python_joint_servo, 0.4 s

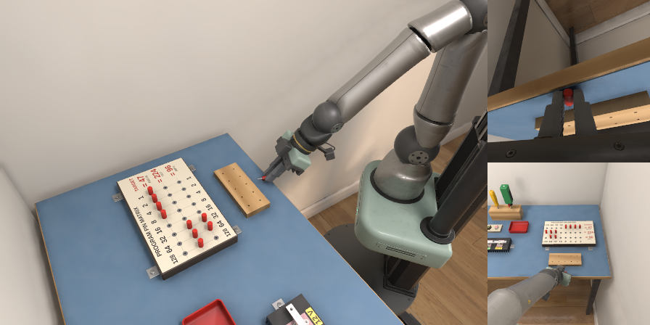R joints -3 -1 28 139 -15 7 -161, 410 215 837, 51 26 -82, -46 89 0, 10. Torso joints 332. Base. Camera 299 847 1499, 20 -69 -70, -95 -31 3
arm.servo_j([-0.061, -0.021, 0.484, 2.429, -0.268, 0.124, -2.813])
arm.gripper.move(0.010)
torso.move(0.332)
base.move(0.000, 0.000, 0.000)

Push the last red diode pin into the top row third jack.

arm.servo_j([-0.093, -0.003, 0.529, 2.140, -0.226, 0.579, -2.662])
arm.gripper.move(0.000)
